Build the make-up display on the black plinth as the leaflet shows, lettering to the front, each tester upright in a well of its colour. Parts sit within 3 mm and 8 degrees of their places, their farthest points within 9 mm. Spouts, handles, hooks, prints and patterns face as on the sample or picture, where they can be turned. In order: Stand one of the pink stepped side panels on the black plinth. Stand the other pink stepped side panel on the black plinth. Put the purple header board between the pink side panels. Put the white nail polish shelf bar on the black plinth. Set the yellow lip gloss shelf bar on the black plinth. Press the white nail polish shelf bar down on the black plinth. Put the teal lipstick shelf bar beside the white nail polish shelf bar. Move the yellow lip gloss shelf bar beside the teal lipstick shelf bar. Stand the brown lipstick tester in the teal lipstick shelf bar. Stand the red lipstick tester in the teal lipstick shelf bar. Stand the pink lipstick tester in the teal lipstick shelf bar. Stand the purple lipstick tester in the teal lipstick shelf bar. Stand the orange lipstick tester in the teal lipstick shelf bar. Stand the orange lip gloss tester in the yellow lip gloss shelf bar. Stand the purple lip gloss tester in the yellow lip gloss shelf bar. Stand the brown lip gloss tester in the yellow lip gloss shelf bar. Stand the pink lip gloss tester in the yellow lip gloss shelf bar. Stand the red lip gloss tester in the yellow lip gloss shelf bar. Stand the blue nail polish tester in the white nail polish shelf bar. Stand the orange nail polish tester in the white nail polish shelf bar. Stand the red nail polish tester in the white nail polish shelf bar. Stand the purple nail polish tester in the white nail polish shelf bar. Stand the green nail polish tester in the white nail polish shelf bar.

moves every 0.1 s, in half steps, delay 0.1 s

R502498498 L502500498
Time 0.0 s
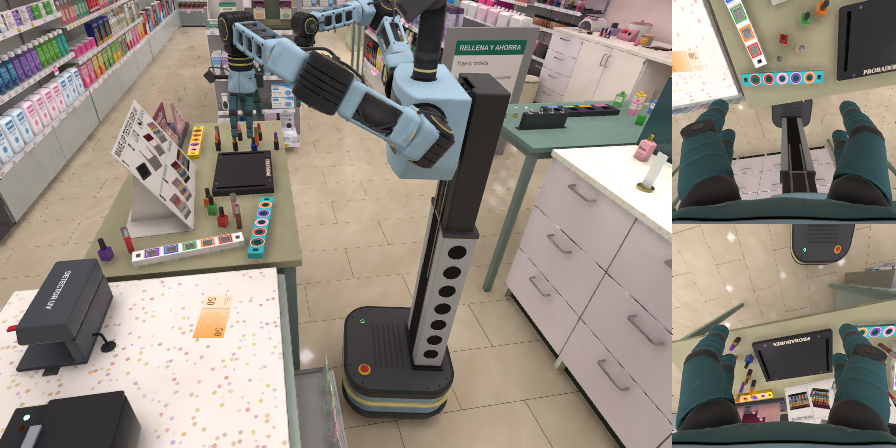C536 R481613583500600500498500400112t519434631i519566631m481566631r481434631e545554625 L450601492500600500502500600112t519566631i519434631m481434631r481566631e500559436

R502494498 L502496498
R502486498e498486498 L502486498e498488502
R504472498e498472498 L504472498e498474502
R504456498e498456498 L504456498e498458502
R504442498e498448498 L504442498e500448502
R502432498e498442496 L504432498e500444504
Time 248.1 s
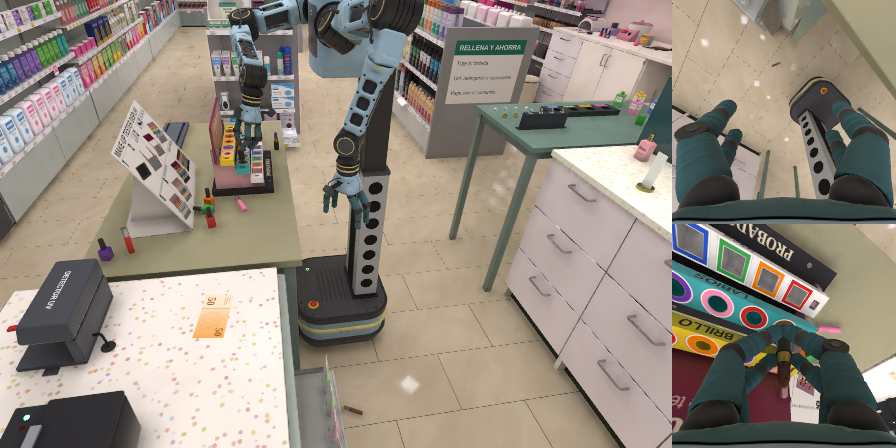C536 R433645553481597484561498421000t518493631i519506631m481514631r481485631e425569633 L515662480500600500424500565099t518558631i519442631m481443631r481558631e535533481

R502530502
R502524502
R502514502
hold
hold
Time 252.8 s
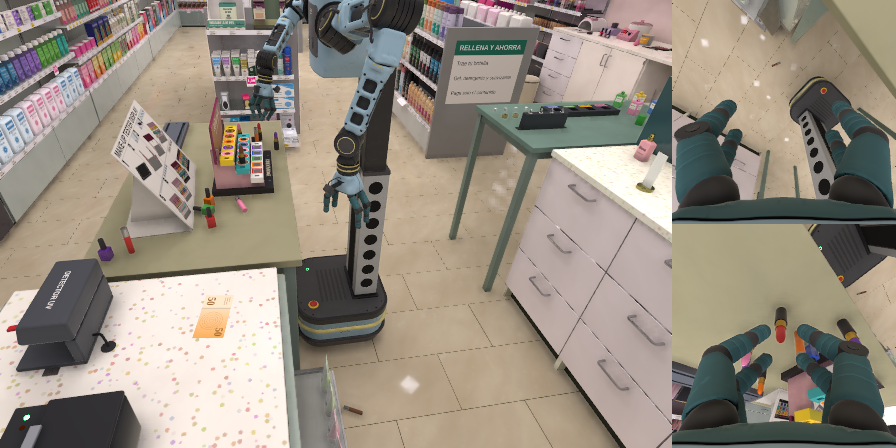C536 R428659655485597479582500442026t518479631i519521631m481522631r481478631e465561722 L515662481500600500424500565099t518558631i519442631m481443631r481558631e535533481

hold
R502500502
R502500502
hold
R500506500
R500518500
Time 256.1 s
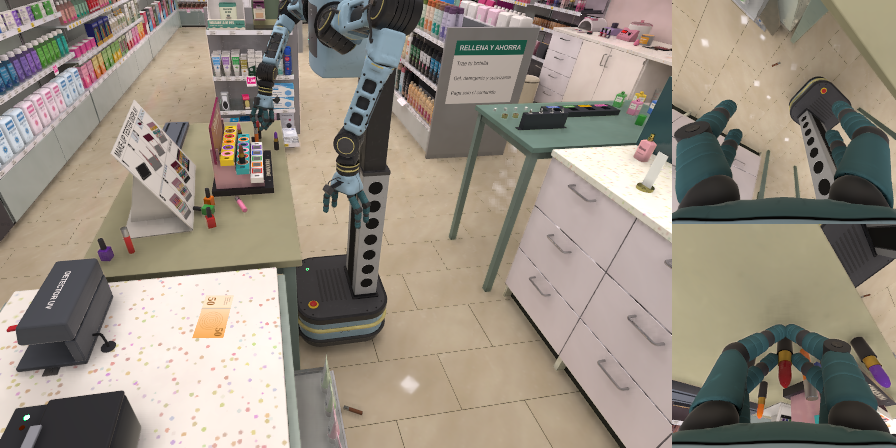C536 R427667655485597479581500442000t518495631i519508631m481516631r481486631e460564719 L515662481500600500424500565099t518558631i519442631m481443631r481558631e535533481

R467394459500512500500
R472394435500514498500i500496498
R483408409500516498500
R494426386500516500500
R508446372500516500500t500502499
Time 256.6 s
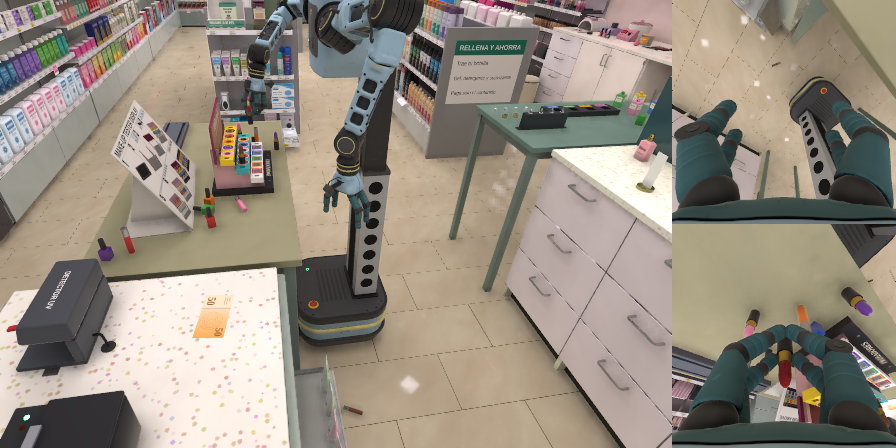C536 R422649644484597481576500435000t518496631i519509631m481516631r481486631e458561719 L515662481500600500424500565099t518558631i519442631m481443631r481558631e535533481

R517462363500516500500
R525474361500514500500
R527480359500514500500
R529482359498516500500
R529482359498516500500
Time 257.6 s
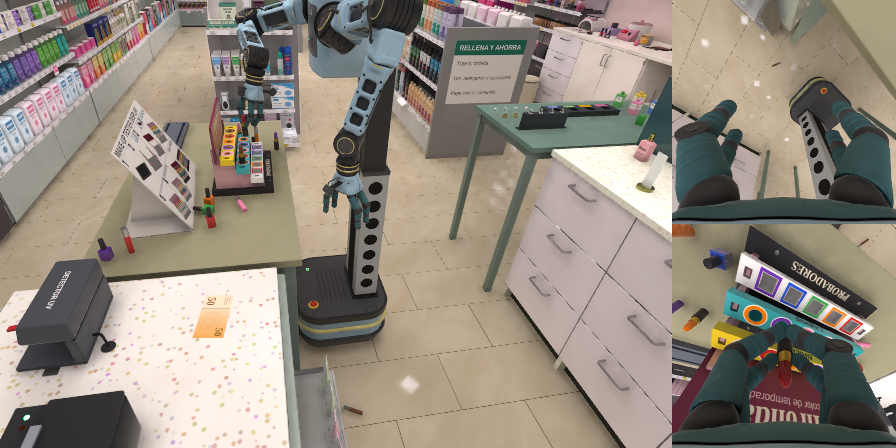C536 R430639586481597486560500420000t518496631i519508631m481516631r481486631e423573671 L515662480500600500424500565099t518558631i519442631m481443631r481558631e535533481

R514518377496514502500
R503528410t500502499
R496534442
R493526474
hold
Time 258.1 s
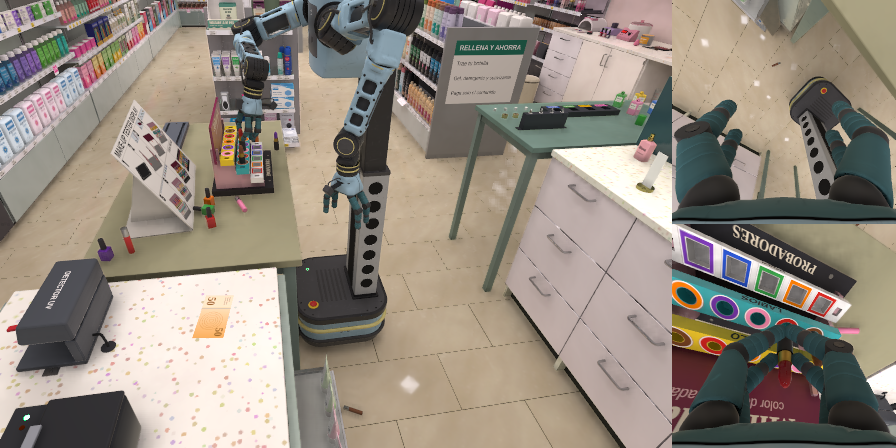C536 R431643565479597487554500416000t518496631i519508631m481516631r481486631e424578647 L515662480500600500424500565099t518558631i519442631m481443631r481558631e535533481

R498506502
hold
hold
R502500502500500500500
R502504502
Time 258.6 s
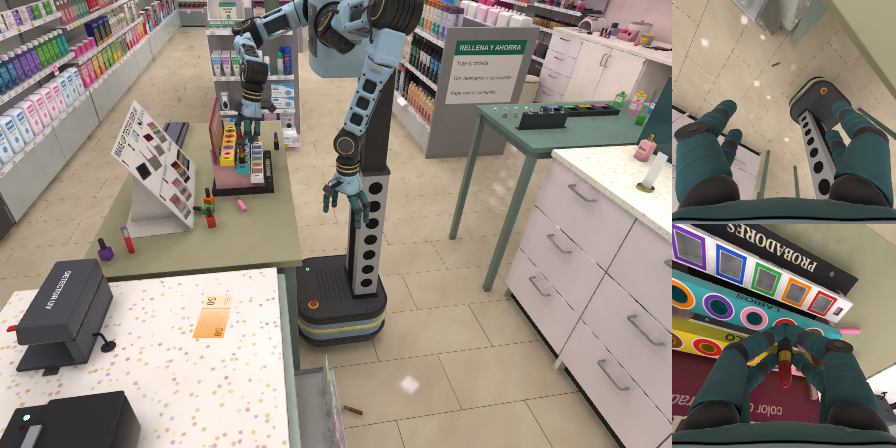C536 R431645565479597486554500416000t518495631i519508631m481516631r481486631e424579646 L515662481500600500424500565099t518558631i519442631m481443631r481558631e535533481

R502512504i500497498
R502522504t500501499
R502530504
R502532504
R502528504t500502499
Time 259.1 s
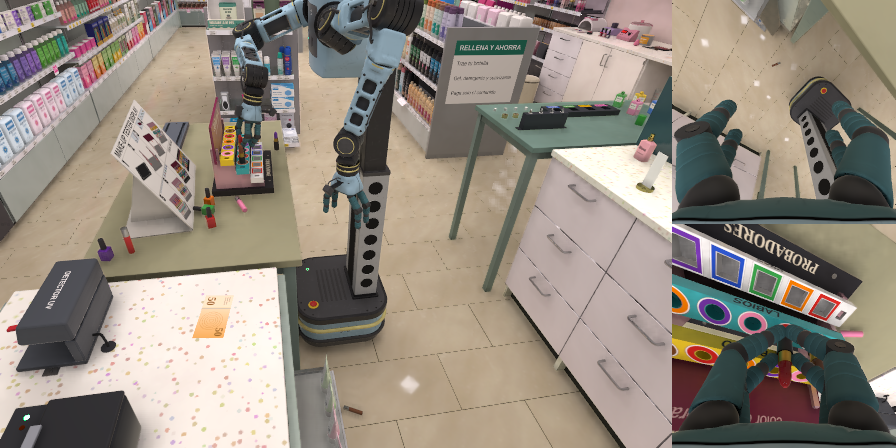C536 R431648565479597486554500416000t518495630i519509630m481516631r481486631e425580646 L515662481500600500424500565099t518558631i519442631m481443631r481558631e535533481

R502520502
hold
hold
hold
Ri500497499
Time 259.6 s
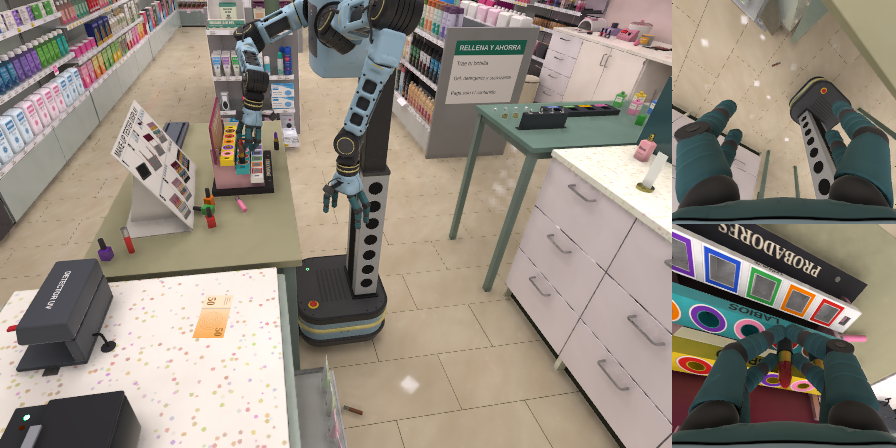C536 R431652565479597486554500416000t518495630i519509630m481516631r481486631e426582646 L515662481500600500424500565099t518558631i519442631m481443631r481558631e535533481

R502498502t500497500i500501500m500497499r500502499
Rt500489501i500508501m500501500r500498500
Rt500484501i500513501m500504500r500494500
Rm500505500r500494500
R502496504
R502480504i500503500m500502500r500498500
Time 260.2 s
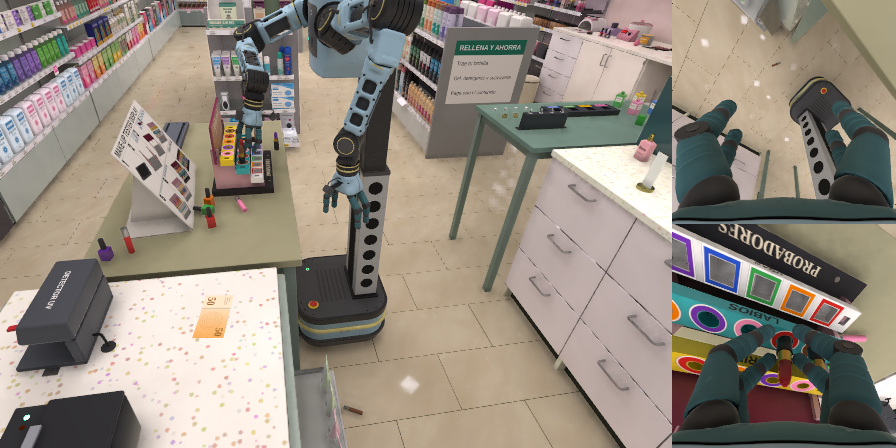C536 R431652565479597486554500416021t518481631i519518631m481518631r481482631e426582646 L515662481500600500424500565099t518558631i519442631m481443631r481558631e535533481

R500460504t500498500i500502500m500502500r500498500
R500436504e486468502
R498420510t500499500i500501500e482460511
R491422540i500499500e479456539
R483432575t500501500i500499500
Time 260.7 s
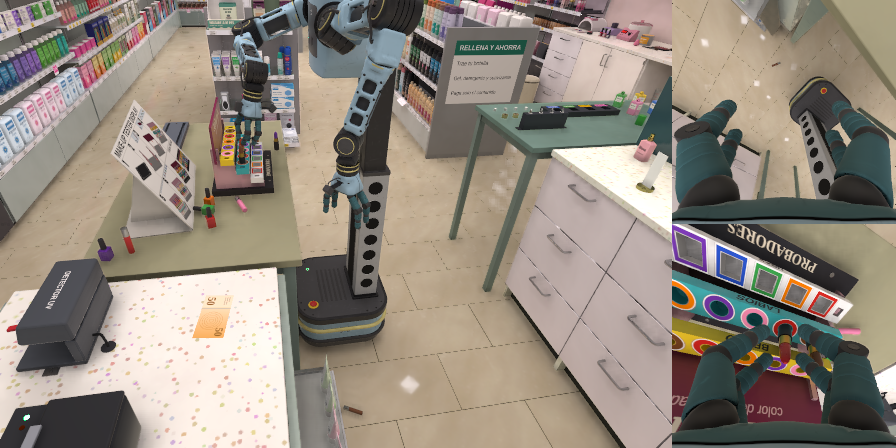C536 R431641566479597486554499416028t518478631i519522631m481522631r481479631e423576648 L515662480500600500424500565099t518558631i519442631m481443631r481558631e535533481

R474454609
R469470631
R467486641
R467496645
R467508643
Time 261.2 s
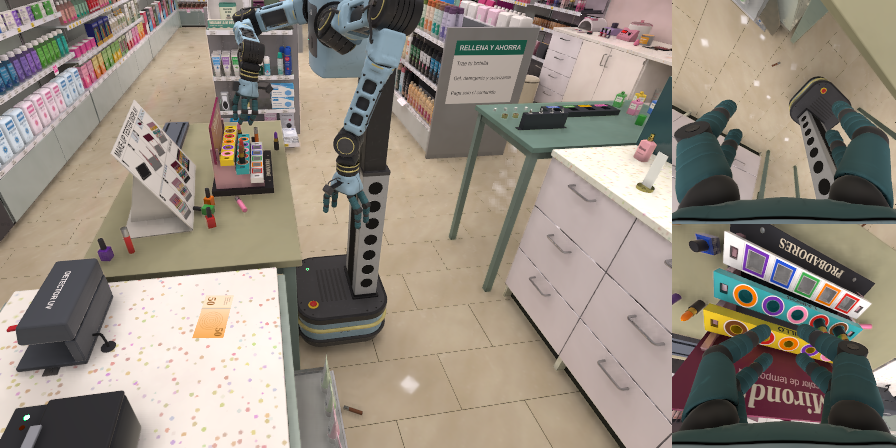C536 R425633585479597485554499416026t518479631i519521631m481522631r481479631e422571668 L515662481500600500424500565099t518558631i519442631m481443631r481558631e535533481

R467518643
R467528641
R467536639
R469546637e578478607
R467552635e581482593
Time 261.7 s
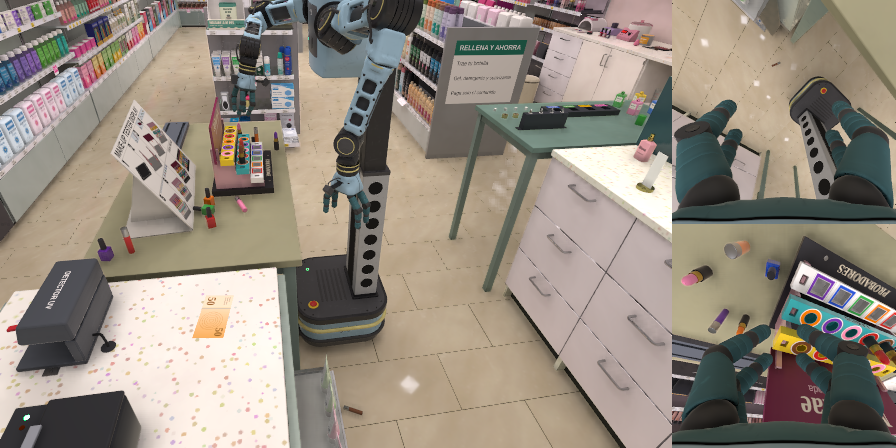C536 R418637614479597485554499416026t518479631i519521631m481522631r481479631e433568697 L515662481500600500424500565099t518558631i519442631m481443631r481558631e535533481

R469558631e581484581
R470564627e576492565
R472568621e566492552
R476570609
R481564585
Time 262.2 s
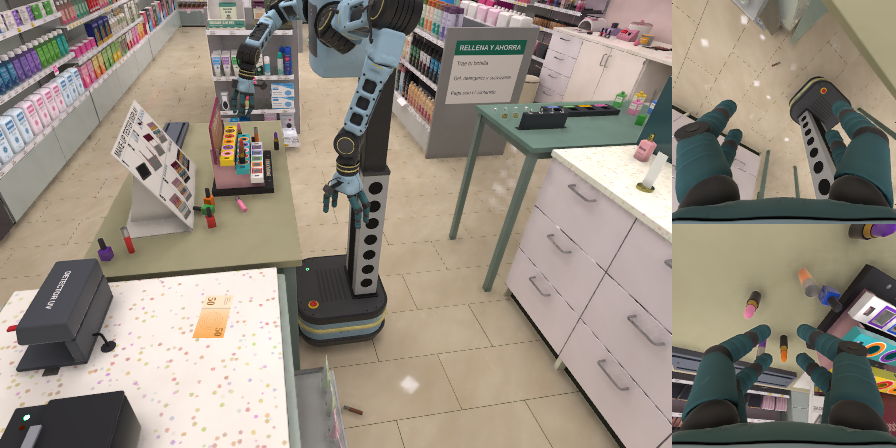C536 R411649640479597486554499416026t518479631i519521631m481522631r481479631e449565713 L515662481500600500424500565099t518558631i519442631m481443631r481558631e535533481

R488554556500500502500
R495534530
hold
hold
hold
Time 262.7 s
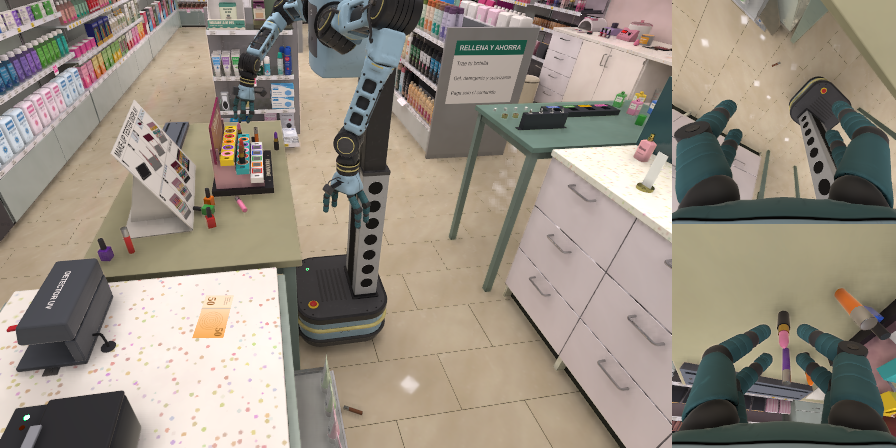C536 R409659651479597485554499416026t518479631i519521631m481522631r481479631e453566715 L515662481500600500424500565099t518558631i519442631m481443631r481558631e535533481

R500500502
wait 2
R502512500
R504524500
R504542500
R502552502
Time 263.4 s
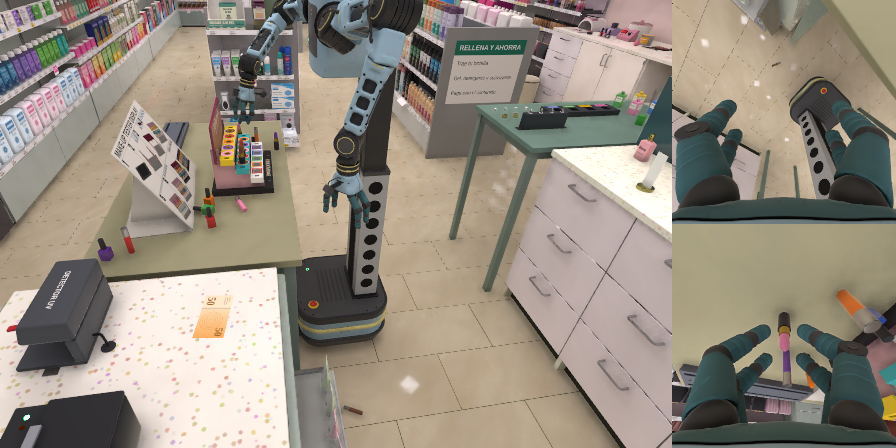C536 R408661652478597486554500416026t518479631i519521631m481522631r481479631e453566715 L515662481500600500424500565099t518558631i519442631m481443631r481558631e535533481

R502552502
R502544502
R502530500
R502518500502502502500t500505500i500495500m500495500r500506500
R502508500
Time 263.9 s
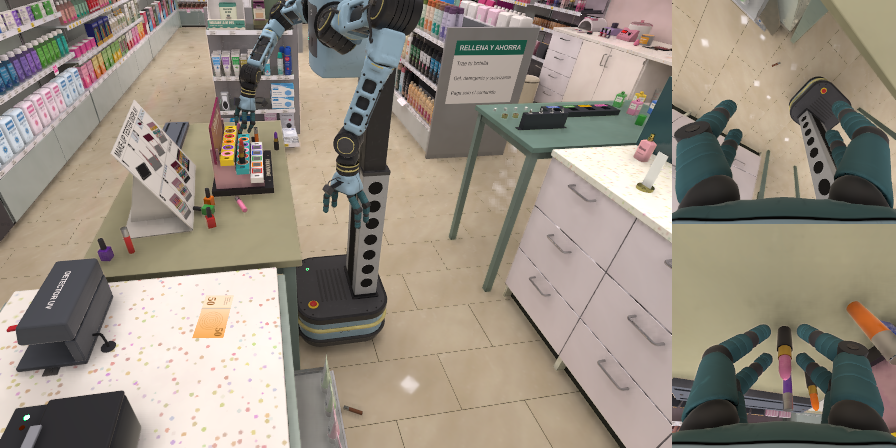C536 R409670652478597486554500416026t518479631i519521631m481522631r481479631e450570712 L515662481500600500424500565099t518558631i519442631m481443631r481558631e535533481

R502504502t500505500i500495500m500495500
R502502502500500500500t500505500i500495500m500495500r500506500
Rt500505500i500495500m500495500r500506500
Rt500505500i500495500m500495500r500506500
Rt500505500i500495500m500500499r500500499
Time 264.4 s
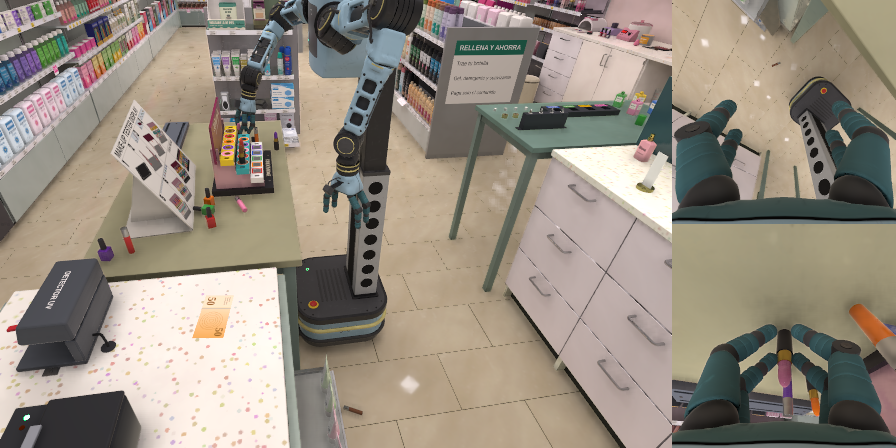C536 R409672651478597487553500415012t518486631i519514631m481516631r481485632e450571712 L515662481500600500424500565099t518558631i519442631m481443631r481558631e535533481

Rt500505500i500495500m500500499r500500499
Rt500505500i500495500
Rt500505500i500495500
Rt500502500i500497500r500501500
Rt500504498i500494497m500493498r500508497
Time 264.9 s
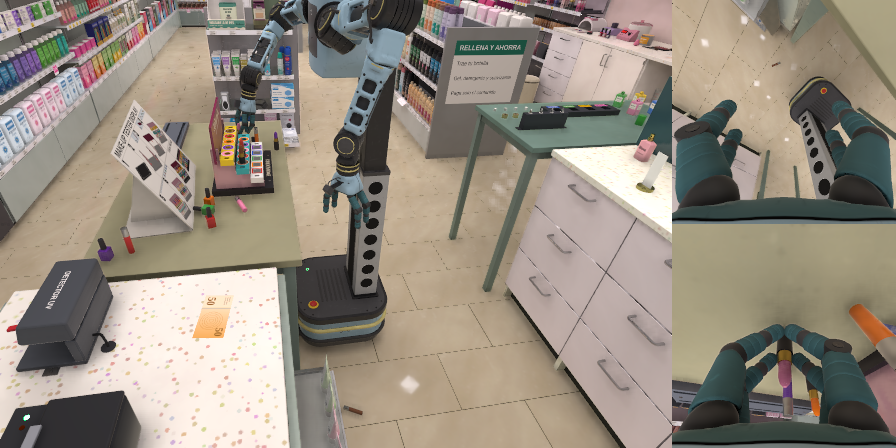C536 R409672652478597487553500415000t518494632i519508631m481516631r481485631e450571712 L515662481500600500424500565099t518558631i519442631m481443631r481558631e535533481

hold
Rt500502498i500496497m500495498r500506498
Ri500497498
R502490500
R502472500
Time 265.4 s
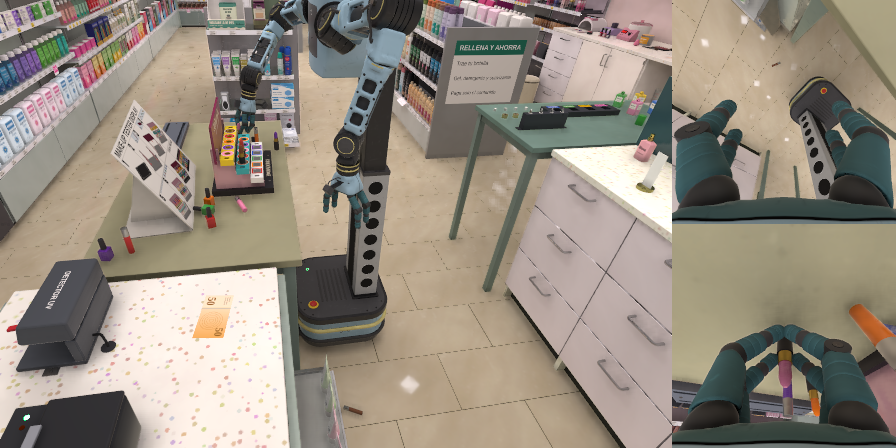C536 R409672652478597487553500415000t518494630i519507630m481516631r481486631e450571712 L515662481500600500424500565099t518558631i519442631m481443631r481558631e535533481

R506444490m500495499
R511416474
R522398449
R531392427e488478496
R539398409e467484481
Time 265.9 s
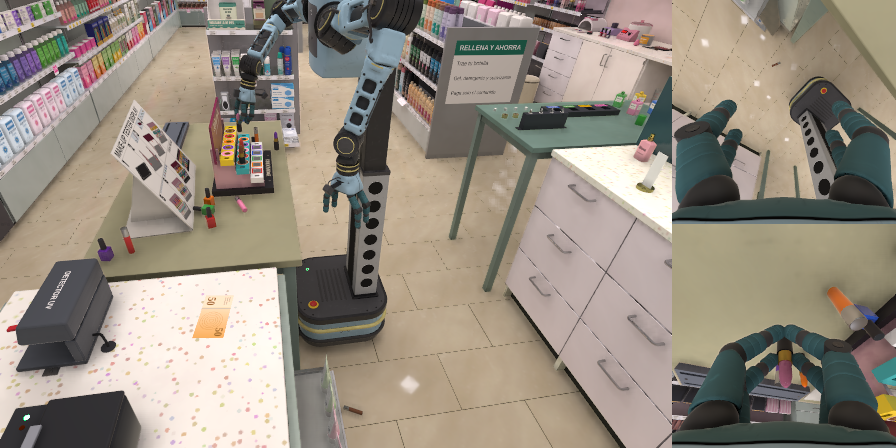C536 R411656645478597487553500415000t518494630i519507630m481516631r481486631e451567714 L515662481500600500424500565099t518558631i519442631m481443631r481558631e535533481

R542404396
R546414388
R548422382
R550432378
R552444374
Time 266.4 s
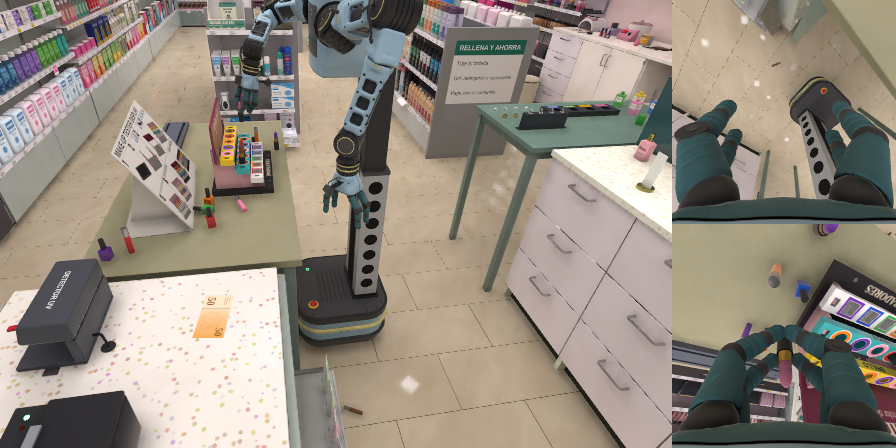C536 R419639624478597487553501415000t518494630i519507630m481516631r481486631e442566707 L515662481500600500424500565099t518558631i519442631m481443631r481558631e535533481

R554456370e416512379
R555470366
R553484364
R551502364
R536524371496498500500
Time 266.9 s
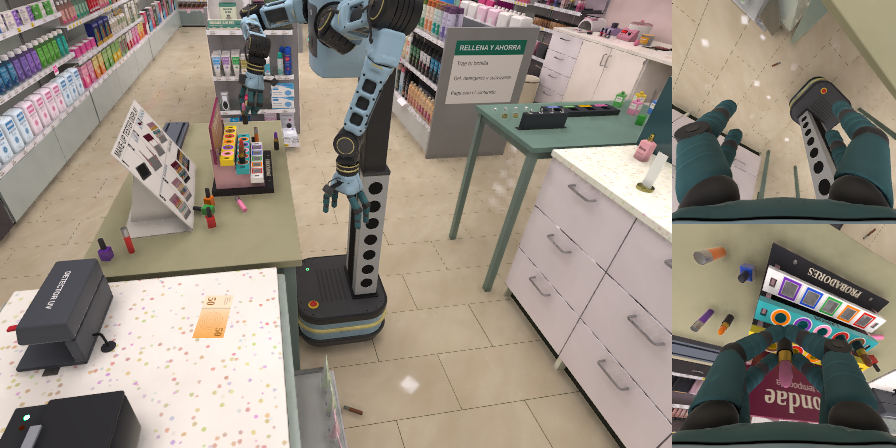C536 R429633597478597487553501415000t518494630i519507630m481516631r481486631e425570681 L515662481500600500424500565099t518558631i519442631m481443631r481558631e535533481

R514550385
R491562414
R480562447
R479546475
R486528492
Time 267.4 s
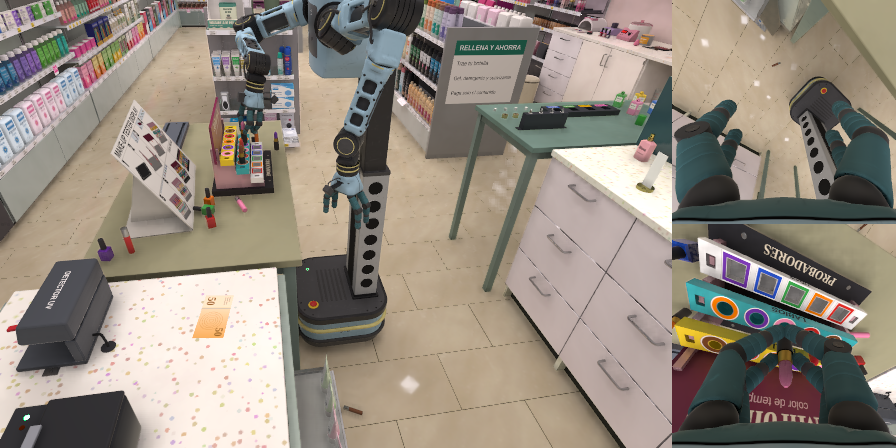C536 R430642577478597486554500416000t518494630i519507630m481516631r481486631e423577659 L515662480500600500424500565099t518558631i519442631m481443631r481558631e535533481

hold
hold
R500500504
hold
R500500504
R500508504
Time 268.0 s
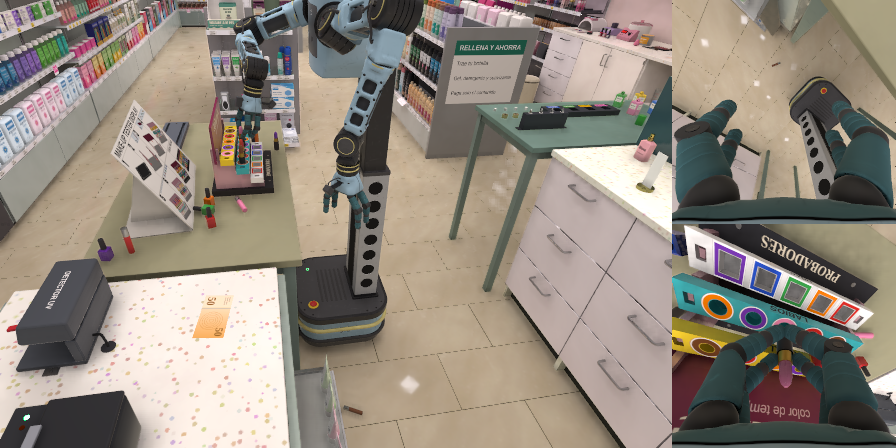C536 R429645576478597486554500416000t518494630i519507630m481516631r481486631e423579658 L515662480500600500424500565099t518558631i519442631m481443631r481558631e535533481

R502518502
R502528502
R502532502
R502530502
R502524502
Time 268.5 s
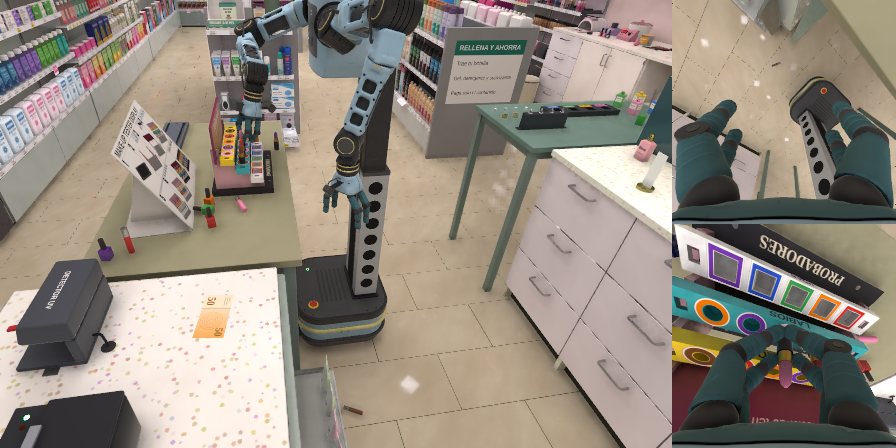C536 R428649576478597486554500416000t518494630i519507630m481516631r481486631e424580658 L515662481500600500424500565099t518558631i519442631m481443631r481558631e535533481

hold
hold
hold
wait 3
R502500504
hold
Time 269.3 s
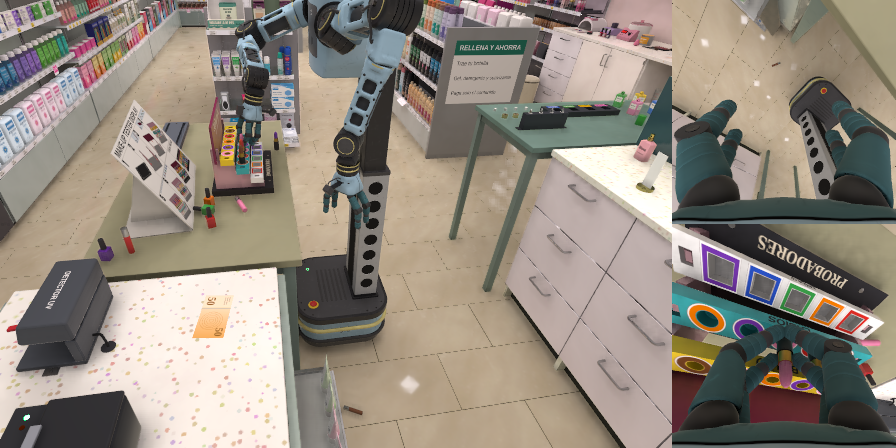C536 R429652576478597486554500416000t518494630i519507630m481516631r481486631e424582658 L515662481500600500424500565099t518558631i519442631m481443631r481558631e535533481

hold
R502498504
hold
hold
hold
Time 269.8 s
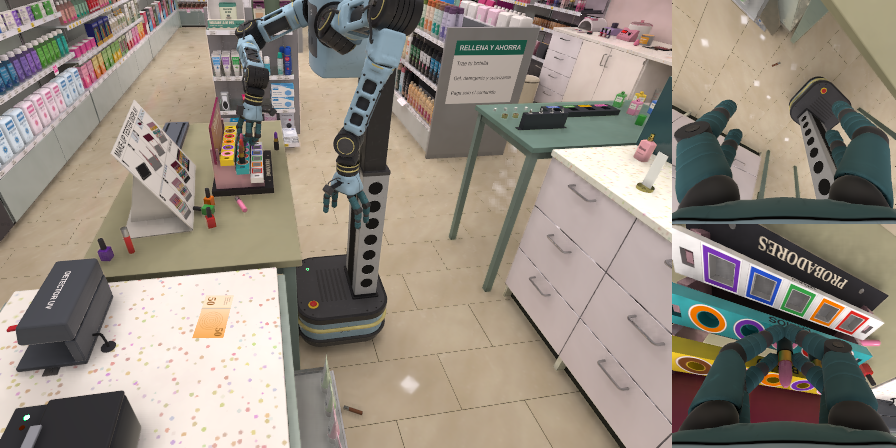C536 R429652577478596485554500416000t518494630i519507630m481516631r481486631e424582658 L515662481500600500424500565099t518558631i519442631m481443631r481558631e535533481

Rt500500499i500498499m500496498r500504498
Rt500495500i500504500m500499499r500500499
R502498502t500489501i500511501m500503500r500495500
Rt500487501i500513501m500504500r500494500
Rr500494501
R500494502r500497500
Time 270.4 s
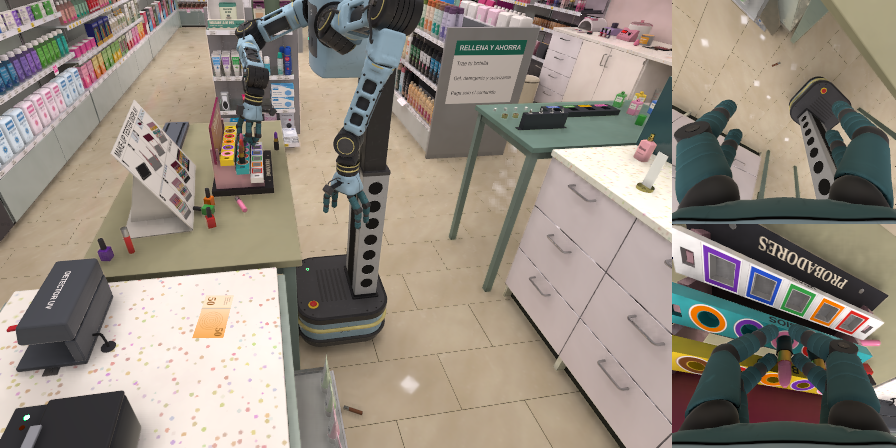C536 R429652577478597486554500416014t518485631i519515631m481518631r481483631e424582658 L515662481500600500424500565099t518558631i519442631m481443631r481558631e535533481

R500480502i500502500
R502460504500502500500t500498500i500502500m500502500r500498500
R510430508500506496500e488468504
R523410519500510490500t500499500
R538412551501520482500
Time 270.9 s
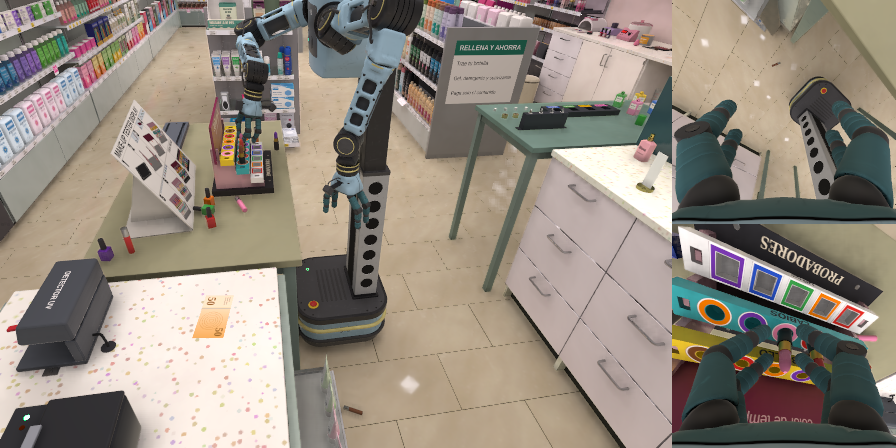C536 R429646577478597486553499415026t518479631i519521631m481521631r481479631e424579658 L515662481500600500424500565099t518558631i519442631m481443631r481558631e535533481

R551430584501528474500
R554458614503534468500
R553484632505538466500
R549512638507540466500
R547536636509540466500
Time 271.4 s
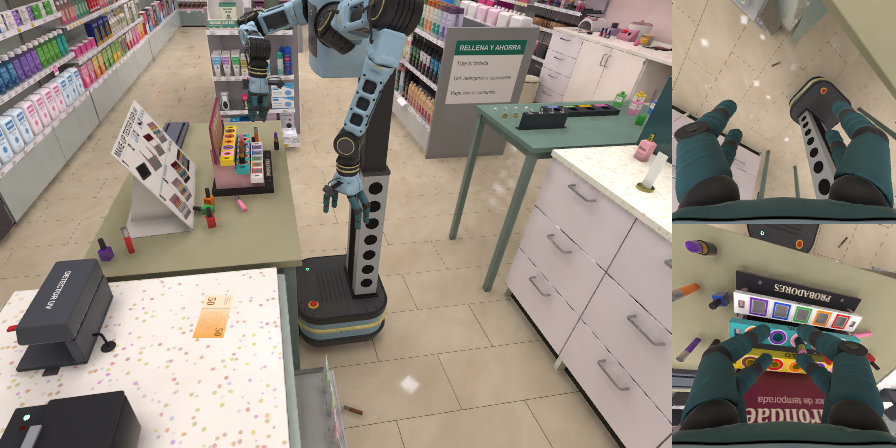C536 R438633593493599489536492407027t518478631i519521631m481521631r481479631e424576674 L515662481500600500424500565099t518558631i519442631m481443631r481558631e535533481

R544558629511540466500
R542572623513540466500
R540584611515540465500
R535588599515536469500e554506564
R527580573513530476500e537508539
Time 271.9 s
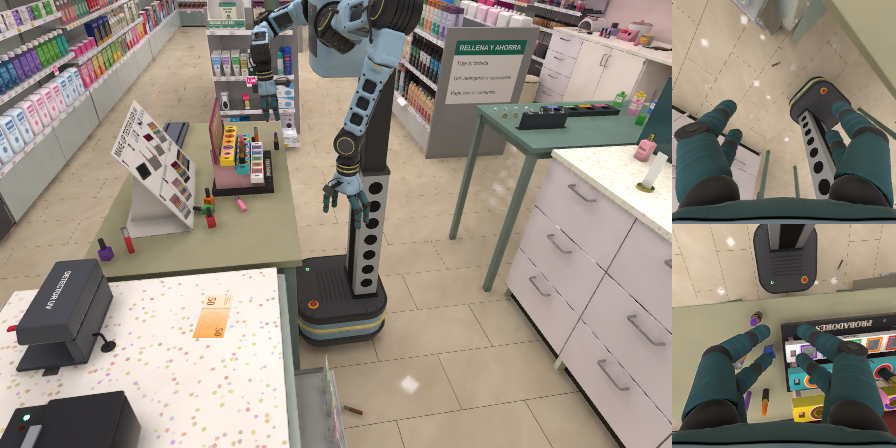C536 R447644618514599494507493400027t518478631i519521631m481521631r481479631e437578697 L515662481500600500424500565099t518558631i519442631m481443631r481558631e535533481

R516564549509522482500e521506519
R509540526
hold
hold
hold
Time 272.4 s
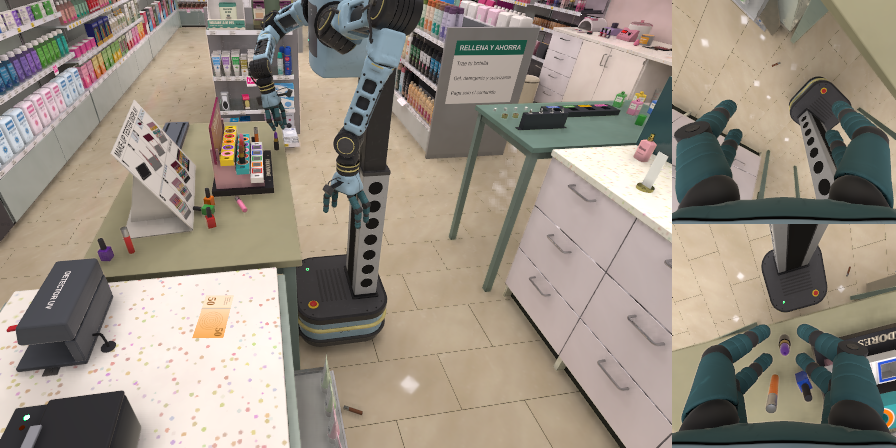C536 R450657628526597497491500400027t518478631i519521631m481521631r481479631e442579702 L515662481500600500424500565099t518558631i519442631m481443631r481558631e535533481

hold
R502512500
R502526500
R502542500
R502552502
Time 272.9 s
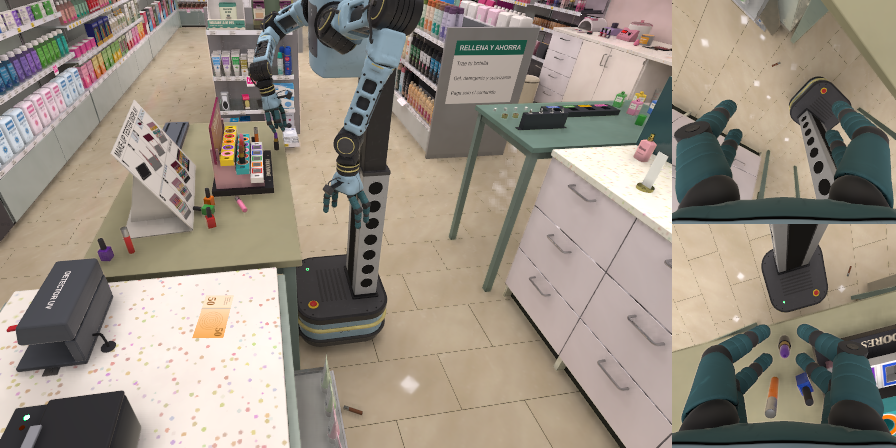C536 R450659628526597498491500400027t518478631i519521631m481521631r481479631e442580701 L515662481500600500424500565099t518558631i519442631m481443631r481558631e535533481

R502552502
R502544502
R502530502
R502518502t500505500i500495500m500495500r500505500
R502510502
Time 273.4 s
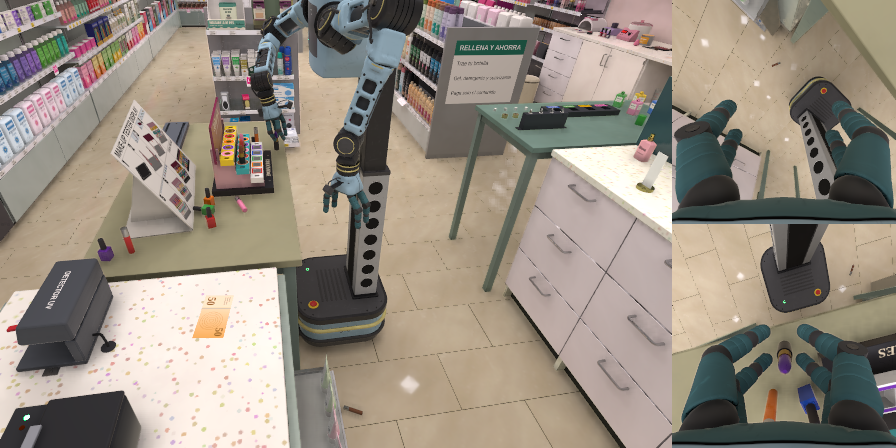C536 R451668628526597498491500400025t518479631i519521631m481521631r481479631e442584699 L515662481500600500424500565099t518558631i519442631m481443631r481558631e535533481

R502506502t500505500i500495500r500505500
Rt500505500i500495500m500495500r500505500
Rt500505500i500495500m500495500r500505500
R500500502t500505500i500495500m500495500r500505500
Rt500505500i500495500m500501500r500500499
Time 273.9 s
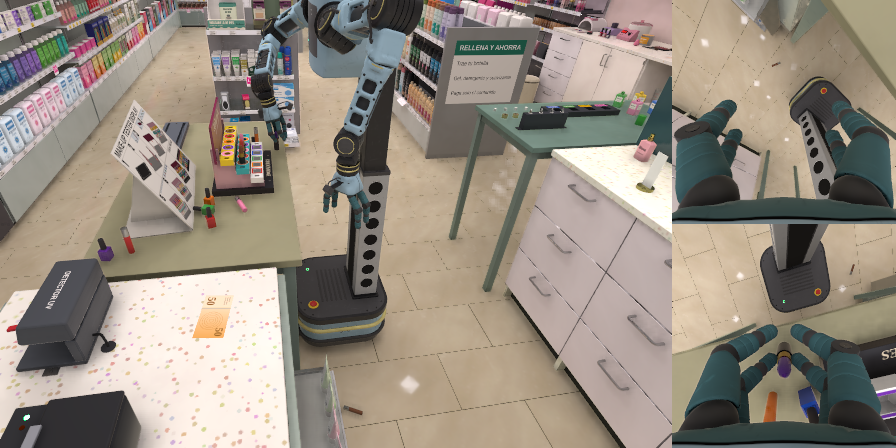C536 R451669628526597498491500400011t518487631i519514631m481515631r481485631e442584699 L515662481500600500424500565099t518558631i519442631m481443631r481558631e535533481

Rt500505500i500495500m500501500r500500499
Rt500505500i500495500
Rt500505500i500495500
Rt500501500i500499500m500498499
Rt500503498i500494497m500492497r500506498
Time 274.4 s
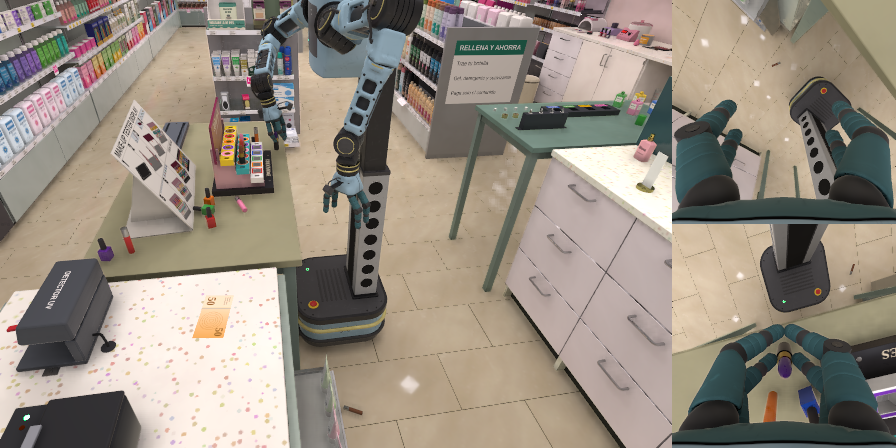C536 R450669628526597498491500400000t518493631i519508631m481517632r481485631e442584699 L515662481500600500424500565099t518558631i519442631m481443631r481558631e535533481

Rt500507496i500488493m500485494r500513495
Rt500511494i500482490m500480491r500519492
Rt500505498i500492496m500490497r500510497
Rt500501500i500498499m500496499r500504499
R502490502t500499500i500499499
R502474502
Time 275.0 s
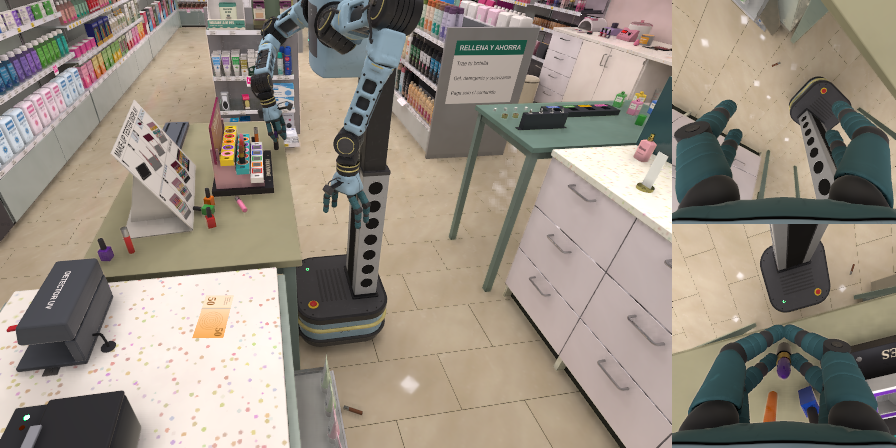C536 R450669628526597498491500400000t518494630i519506630m481514631r481485631e442584699 L515662481500600500424500565099t518558631i519442631m481443631r481558631e535533481

R498448492
R491422478500502500500t500501499
R478410455
R466412429500502500500t500502499i500497499
R457424405500502500500
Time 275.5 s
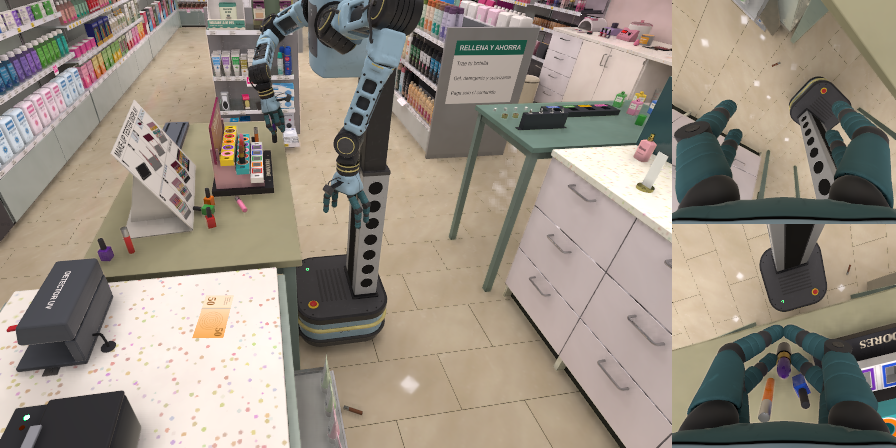C536 R449658625525597497490500400000t518493630i519507630m481514631r481485631e440581699 L515662481500600500424500565099t518558631i519442631m481443631r481558631e535533481

R450436392e439496406
R446444384500502500500
R444446382498504500500
R444452386
R442462392t500502500
